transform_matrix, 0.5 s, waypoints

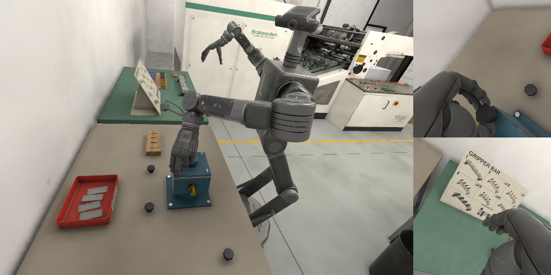R 332 -385 365, 0 0 -100, 100 0 0, 96, tips 15 -12 123, 21 106 124, 4 106 125, -13 107 122, -28 104 102. L 420 438 182, 0 0 -100, -17 -99 0, 24, tips 15 -27 124, 24 -66 125, 6 -66 125, -10 -41 61, -21 -39 55. Base. Camera 373 945 641, -5 -84 -54, -99 -2 13
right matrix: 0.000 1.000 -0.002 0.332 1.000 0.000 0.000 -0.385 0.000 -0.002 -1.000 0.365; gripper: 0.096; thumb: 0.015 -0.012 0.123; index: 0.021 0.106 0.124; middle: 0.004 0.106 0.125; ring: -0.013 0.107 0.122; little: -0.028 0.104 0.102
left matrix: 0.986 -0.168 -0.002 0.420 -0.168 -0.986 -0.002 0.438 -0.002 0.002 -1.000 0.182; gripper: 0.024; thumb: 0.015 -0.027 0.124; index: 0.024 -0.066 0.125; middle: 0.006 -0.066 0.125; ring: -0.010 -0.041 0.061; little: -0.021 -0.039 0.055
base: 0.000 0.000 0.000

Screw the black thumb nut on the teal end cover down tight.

right matrix: 0.000 1.000 -0.002 0.332 1.000 -0.001 -0.002 -0.384 -0.002 -0.002 -1.000 0.366
left matrix: 0.307 -0.952 -0.005 0.420 -0.952 -0.307 0.002 0.438 -0.003 0.004 -1.000 0.182; gripper: 0.010; thumb: 0.017 -0.047 0.118; index: 0.022 -0.055 0.122; middle: 0.006 -0.056 0.122; ring: -0.010 -0.042 0.057; little: -0.021 -0.041 0.052
base: -0.001 -0.001 0.000
